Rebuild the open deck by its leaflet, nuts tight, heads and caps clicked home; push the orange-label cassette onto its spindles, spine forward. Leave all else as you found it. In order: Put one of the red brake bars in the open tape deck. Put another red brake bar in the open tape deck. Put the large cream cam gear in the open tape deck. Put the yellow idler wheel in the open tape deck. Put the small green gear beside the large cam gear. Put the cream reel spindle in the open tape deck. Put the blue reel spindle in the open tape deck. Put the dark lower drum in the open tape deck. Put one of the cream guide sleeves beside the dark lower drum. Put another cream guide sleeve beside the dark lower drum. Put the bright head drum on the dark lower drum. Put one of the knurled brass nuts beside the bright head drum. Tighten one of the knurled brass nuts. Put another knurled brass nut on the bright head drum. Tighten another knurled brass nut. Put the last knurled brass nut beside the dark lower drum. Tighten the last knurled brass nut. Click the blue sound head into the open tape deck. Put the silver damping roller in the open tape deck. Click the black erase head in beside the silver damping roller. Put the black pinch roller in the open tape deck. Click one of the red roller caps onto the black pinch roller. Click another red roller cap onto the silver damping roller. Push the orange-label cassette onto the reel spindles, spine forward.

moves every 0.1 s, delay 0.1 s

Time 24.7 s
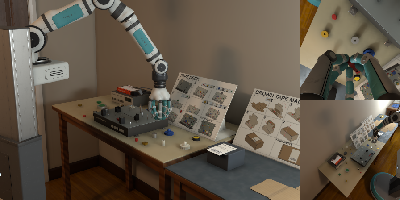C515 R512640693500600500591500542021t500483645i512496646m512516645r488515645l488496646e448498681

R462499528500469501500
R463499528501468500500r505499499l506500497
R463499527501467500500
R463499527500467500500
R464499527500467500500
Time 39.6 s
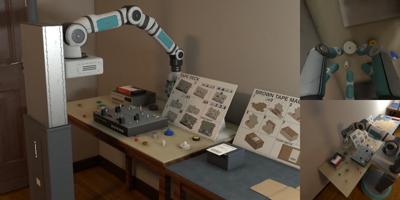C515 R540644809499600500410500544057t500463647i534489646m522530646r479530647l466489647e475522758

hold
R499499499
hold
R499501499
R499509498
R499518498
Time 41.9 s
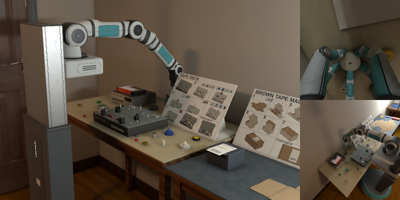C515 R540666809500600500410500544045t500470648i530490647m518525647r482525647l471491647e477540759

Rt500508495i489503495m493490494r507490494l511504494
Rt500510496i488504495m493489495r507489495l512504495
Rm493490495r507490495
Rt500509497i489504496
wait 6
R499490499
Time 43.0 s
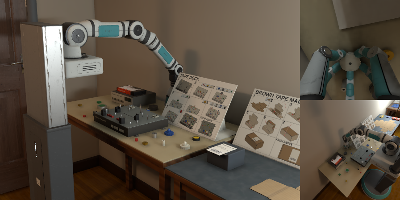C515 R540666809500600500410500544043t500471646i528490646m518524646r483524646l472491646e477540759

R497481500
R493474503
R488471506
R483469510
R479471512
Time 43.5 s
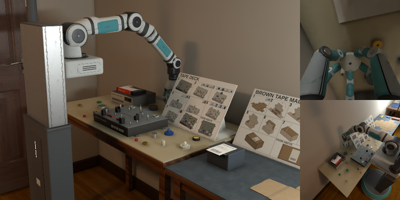C515 R536655812500600500410500544043t500471647i528490646m518524646r483524646l472491646e475529760

R478473512
R478476511
R480479507
R482482502
R484485494
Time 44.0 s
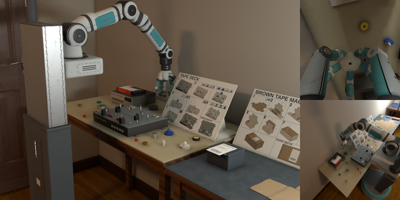C515 R524642818500600500410500544043t500471647i528490646m518524646r483524646l472491646e468515762

R485489488500499500500
R487492481
R488495474
R489497464500499501500
R488499457
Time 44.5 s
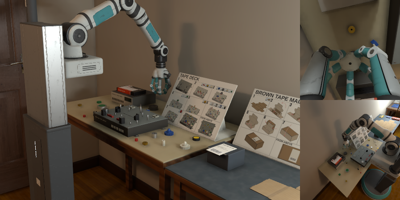C515 R517638808500600500410500543043t500471647i528490646m518524646r483524646l472491646e465503759

R487499452500499500500
R486499449500498500500
R486499448500498500500
R486499448499498500500
R486499448499498500500
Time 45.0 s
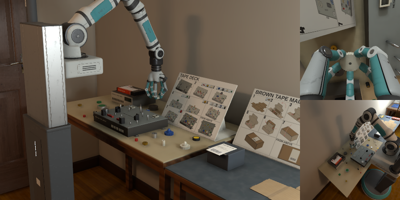C515 R509638781500600501408500540043t500471647i528490646m518524646r483524646l472491646e465491748

R486499448500498500500
R486499448500498500500
R486500448499498501500
R486500449499498501500
R485499449500498500500
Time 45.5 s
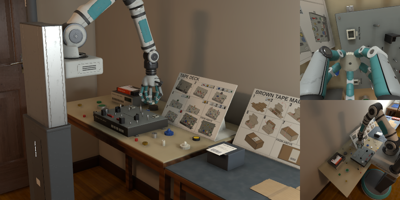C515 R502638753500600500407500537043t500471647i528490646m518524646r483524646l472491646e465482735

R485499448500498500500
R486499449499498500500
R486500451
R487499454499499500500
R488499459
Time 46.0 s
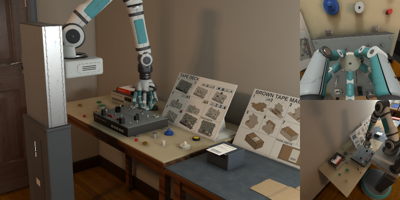C515 R494638726500600500406500534043t500471647i528490646m518524646r483524646l472491646e466478720

R490499465500499500500
R492500472
R493500478499499500500
R496499488
R499499496
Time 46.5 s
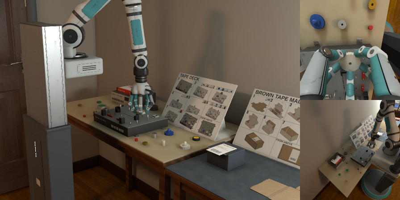C515 R490638710500600500405500532043t500471647i528490646m518524646r483524646l472491646e466476709

hold
hold
B499501500
B493505501
B482512502
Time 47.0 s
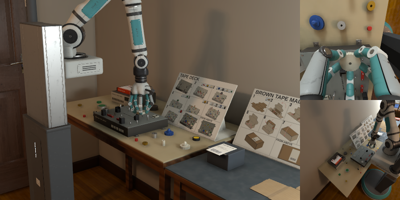C515 R490638710500600500405500532043t500471647i528490646m518524646r483524646l472491646e466476708

B474517503
B474517504
R498499500 B482511503
hold
hold
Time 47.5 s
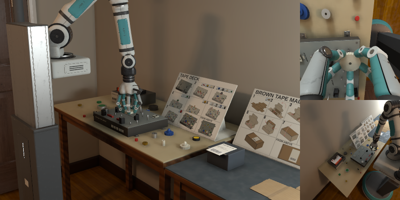C515 R474637709500600500405501531043t500471647i528490646m518524646r483524646l472491646e453476708

hold
hold
hold
hold
Ri489505495r506491496
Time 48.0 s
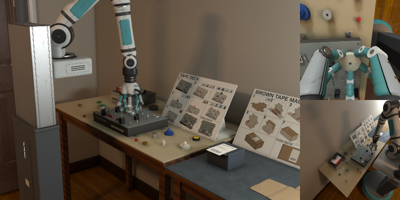C515 R476638709500600500405500531043t500471647i528490646m518524646r483524646l472491646e453476708

hold
hold
R499505500
R499511500
R500515500
R500516500
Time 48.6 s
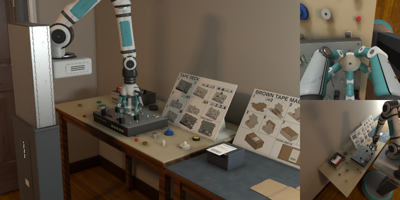C515 R476640710500600500405500531043t500471646i528491646m517525646r483524646l472491646e455478708

R500514500
R499511499
R499506499i489504495m494489495l511505495
hold
hold
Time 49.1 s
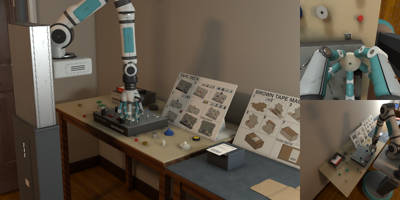C515 R476647710500600500405500531043t500471646i528491646m517525646r483524646l472491646e461484708

hold
hold
R499500500
R499501500501500500500
R500502500
R500503499
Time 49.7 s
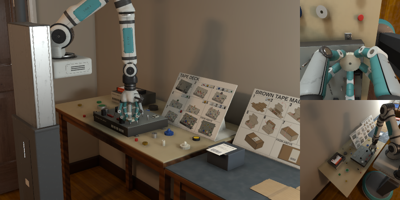C515 R476648710500600500405500531043t500471646i528491646m518524646r483524646l471492646e461484708

R499505499
R499505499
R499505500l511503495
R499505500
R499505499
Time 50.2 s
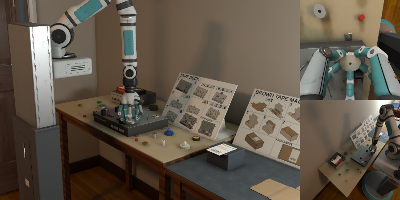C515 R476651710500600500405500531043t500471646i528491646m518524646r483524646l472491646e463487708

R499505499
R499505500
R500504500
R500503500
R499502500
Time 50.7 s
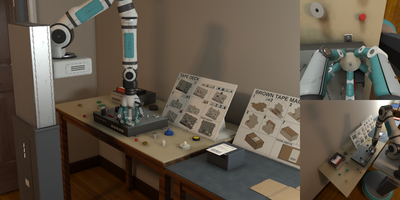C515 R477654710500600500405500531043t500471646i528491646m518524646r483524646l472491646e465490709

hold
R499501500500500500500
hold
R500499500
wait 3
Rt500506498i492503497m495493497r504493497l507502498
Rt500502499i498501499m498498499r501498499l502501499
Rt500499500i501500500m500501500r500501500l499500500
hold
R499500500t500499500m501500500r499500500l499500500
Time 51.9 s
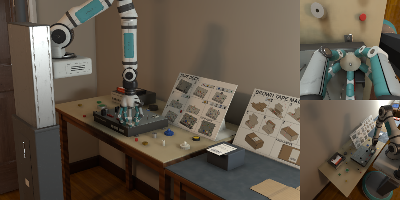C515 R477654710500600500405500531046t500470647i530490646m519526646r483526646l471491646e466490709

Rt500499500i501500500m501500500r499500500
Rt500496500i503499500m502502500r498502500l497499500
Rm502503500r497503500
Rt500496500l498499500
Ri500500499m502503500r498503500
R500498499i499500500m501502500
R500493499
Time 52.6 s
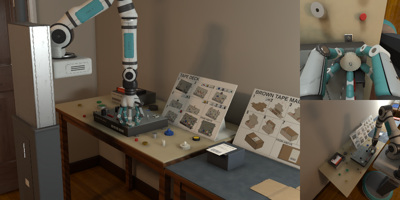C515 R477654710500600500405500531053t500466646i533489646m521528646r480528646l468490646e466490709

R501488499m499499500r500499500
R505486498500501500500i501500500
R508487497500502500500l499499500
R513489496500503500500
R517492495500504500500
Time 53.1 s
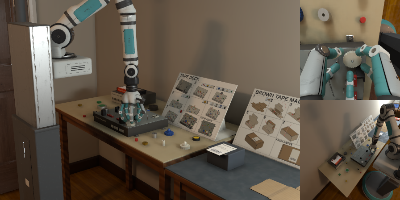C515 R479648709500600500405500532054t500465646i533489646m521528646r480528646l467490646e462485708

R522496494500505500500
R527498493500507500500
R534499491500510500500
R541499490500512500500
R545500488500514500500
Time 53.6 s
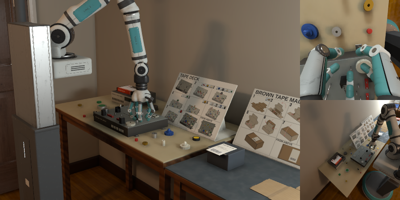C515 R493646706500600500410500544054t500465646i533489646m521528646r480528646l467489646e463486705

R547500488500515499500
R547499488500516499500
R547499488500516500500
R548499488500516500500
R548499488500516499500
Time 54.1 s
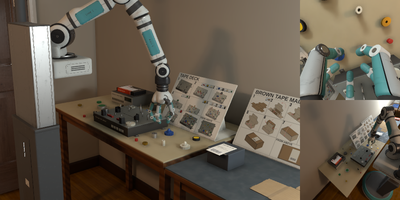C515 R519646699500600501426499568054t500465646i533489646m521528646r480528646l467489646e469495700

R547499488500515499500
R545499489500514500500
R541499490500513500500
R536499491500511499500
R530499493500509499500
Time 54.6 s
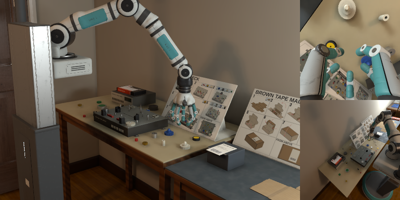C515 R545646693499600501448499586054t500465646i533489646m521528646r480528646l467489646e476509697

R524498494500507499500
R519498495499505499500
R514499497499503499500
R507499499
hold
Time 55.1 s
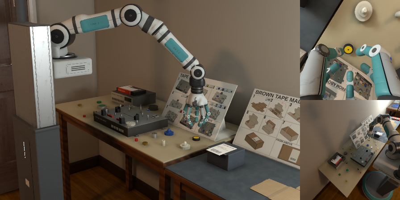C515 R558646690500600500459500591054t500465646i533489646m521528646r480528646l467489646e480519696

hold
hold
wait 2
R498498502
hold
hold
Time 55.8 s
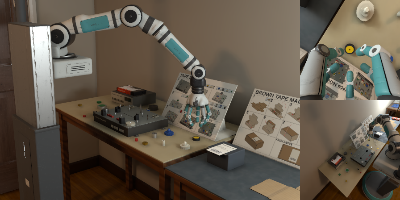C515 R559646690500600500459500591054t500465646i533489646m521528646r480528646l467489646e480519696

hold
R499507499t500502500i499500500m499499500r501499500l501500500
R499516499t500501500i500500501m500500501r500499500
R499519499t500504499i495502499m497496499r503496499l505502499
R499518500t500501500i499500500m500499500r500500501l501500500
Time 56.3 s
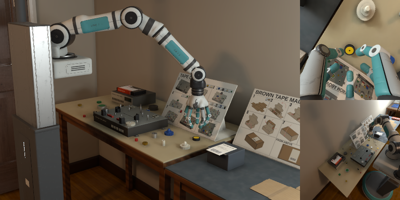C515 R559650690500600500459500591052t500466646i533489646m520528646r480528646l467489646e480522696

R499518500r500501500
R499519500500500500500t500502499i496501499m497497499r502497499l503501499
R499519500t500501500i500500501m499500500r501499500l500500501
R498518500i499501500m499499500r501498500l501501500
R498515500t500504499i495502498m497496498r503495498l505502498
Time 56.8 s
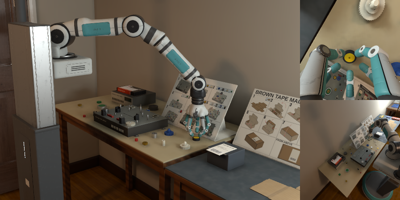C515 R559661690500600500459500591046t500469646i529490646m518525646r482525646l470490646e482531696

R499511500t500499500i499500500m501500500r500500501l501500500
R499506500t500502499i496501499m498497499r502497499l504501499
Rt500498501i503499501m502502501r498502501l498499501
Ri501500501m501501501r499501501l499500501
Ri503499501m501502501r498502501l497499501
Rt500500501i500500501m500500501r500500501l500500501
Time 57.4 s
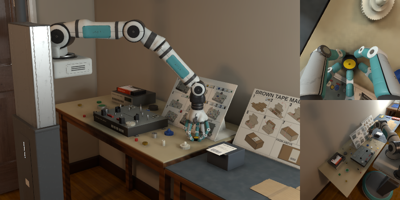C515 R559666690500600500459500591044t500469646i528491646m518524646r482524646l472491646e483536696

Rt500504501i497501501m498497501r502497501l503501501
Rr503497500
Rt500505500i495502500m497496500r503496500l505502500
Rt500506500i494502500m496495500r503495500l506502500
Rt500506500r503496500l506502500
Rt500501500i499500500m497495500r500500499l501500500
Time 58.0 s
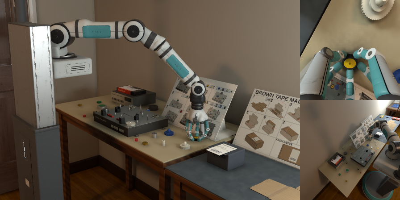C515 R559666690500600500459500591035t500474647i525492647m515521647r485521647l475492647e483536696

R498501501t500504498i494501497m497496497r503495497l506502497
Rt500507496i490503495m494492495r506491495l510503495
Rt500510495i486505493m492490493r509488494l514505493
Rr508489494
Ri487504494
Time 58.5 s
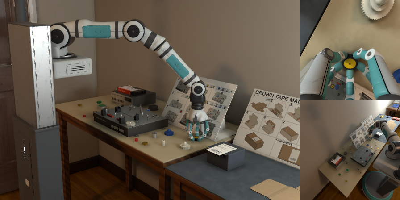C515 R559666690500600500459500591032t500476647i523493647m514519647r486520647l477492647e483536696

Rm493490494
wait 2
R498491500
R498482500
R499473500
R498469500
R496469501
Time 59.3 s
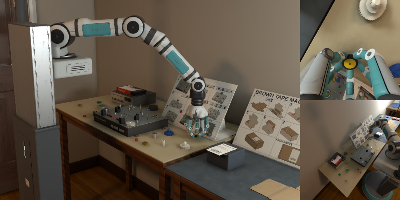C515 R559660690500600500459500591032t500476647i523493647m514519646r486520647l477492647e482530696

R494472503
R492475505
R489478506
R486482507500499501500
R483486508
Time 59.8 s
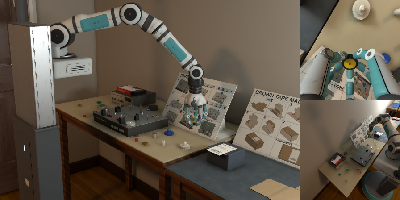C515 R556645692500600500459500591032t500476647i523493647m514519646r486520647l477492647e479515697

R481489509500499500500
R479491511500498500500
R475494513500498500500r507488494
R471496515500498500500
R465498518501497500500
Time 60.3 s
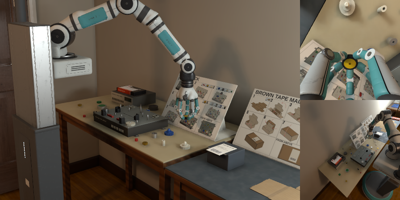C515 R545640697500600500456500590032t500476647i523493647m514519646r486520647l477492647e474504700

R459499522501496500500
R455499524500496501500
R454498524500496501500
R454499525500496500500
R453499525500496500500
